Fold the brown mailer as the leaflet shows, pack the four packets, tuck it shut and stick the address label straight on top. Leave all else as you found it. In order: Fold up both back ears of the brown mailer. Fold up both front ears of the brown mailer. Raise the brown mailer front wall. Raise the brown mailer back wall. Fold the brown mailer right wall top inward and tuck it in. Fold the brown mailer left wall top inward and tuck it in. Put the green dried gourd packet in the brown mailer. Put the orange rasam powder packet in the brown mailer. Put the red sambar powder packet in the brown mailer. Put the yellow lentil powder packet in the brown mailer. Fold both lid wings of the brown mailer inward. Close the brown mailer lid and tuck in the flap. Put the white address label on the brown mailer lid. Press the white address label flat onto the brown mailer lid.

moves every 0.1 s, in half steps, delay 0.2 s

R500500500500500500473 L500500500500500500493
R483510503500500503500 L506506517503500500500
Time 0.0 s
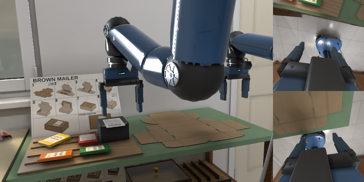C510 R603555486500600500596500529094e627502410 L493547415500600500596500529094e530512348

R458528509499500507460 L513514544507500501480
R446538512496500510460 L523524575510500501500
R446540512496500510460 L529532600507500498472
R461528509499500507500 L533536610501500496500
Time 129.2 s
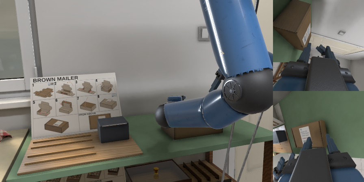C510 R594556516459587527590534526050e645530428 L549558480538509592497401511050e559522360

hold
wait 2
R501500501 L501500499
hold
R500500500
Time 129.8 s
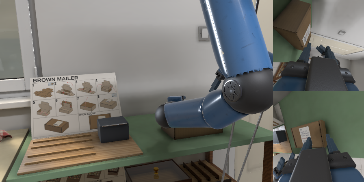C510 R595556516459587527590534526050e645530428 L549558480538509592497401511050e559522360

hold
hold
hold
hold
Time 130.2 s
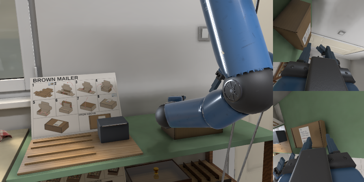C510 R595556516459587527590534526050e645530428 L550558480538509592497401511050e559522360

hold
hold
hold
hold
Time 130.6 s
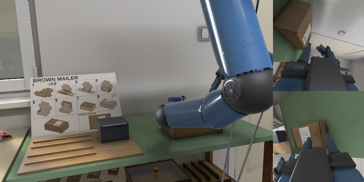C510 R595556516459587527590534526050e645530428 L550558480538509592497401511050e559522360

done
